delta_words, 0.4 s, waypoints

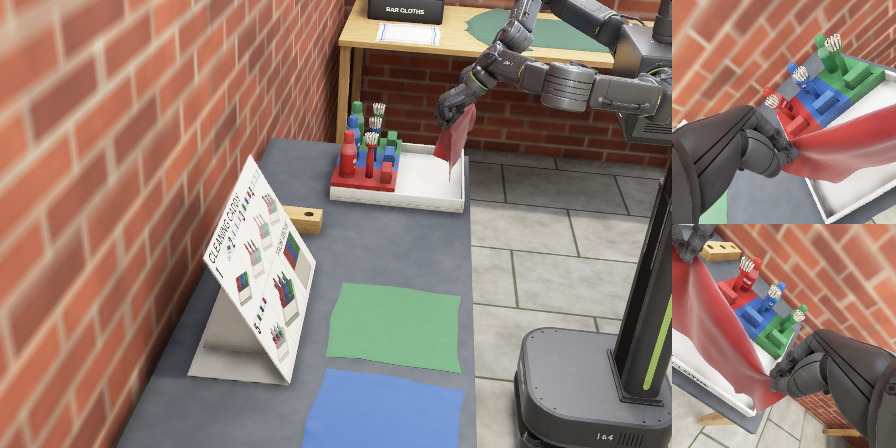R 403 779 2064, -1 100 0, -99 -1 13, 0, tips 12 29 106, 20 39 105, 6 42 106, -9 36 47, -18 35 43. L 321 780 1878, 0 100 0, 99 0 -13, 0, tips 11 -38 100, 19 -34 102, 5 -47 104, -8 -36 47, -18 -35 43. Base. Camera 996, 2 50 87, 100 -4 0

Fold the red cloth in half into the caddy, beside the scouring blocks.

R right 5 up 1 near 1 tipaway 0t505534483i494486493m497484490r500499500l501499501 L right 2 up 1 tipaway 0t505484492i495508495m500509496r500500500l500500500 B500500500
